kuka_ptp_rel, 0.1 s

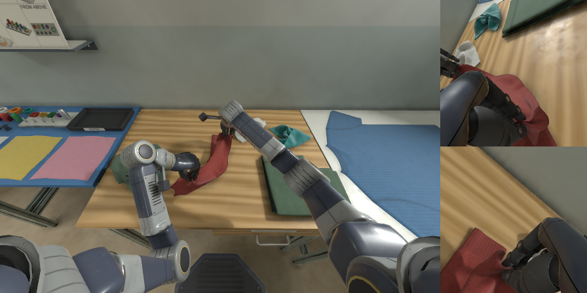R joints 3 60 -54 60 21 -74 43, 657 -23 193, -1 0 -100, 100 -1 -1, 0, tips 14 37 124, 21 49 125, 5 49 124, -12 47 122, -28 49 109. L joints -38 22 48 112 22 -111 -59, 419 104 193, 2 -5 -100, -49 87 -5, 0, tips 15 -34 125, 22 -49 125, 3 -47 126, -13 -47 122, -27 -49 110. Torso joints 527. Base. Head 0 49. Camera 112 0 726, 66 0 -75, 0 -100 0

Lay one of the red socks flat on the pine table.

R: PTP_REL {A1 -0.91, A2 -0.13, A3 -0.01, A4 -1.57, A5 -0.33, A6 1.19, A7 0.33}
L: PTP_REL {A1 0.55, A2 -0.58, A3 0.27, A4 -1.04, A5 0.45, A6 0.96, A7 -1.06}
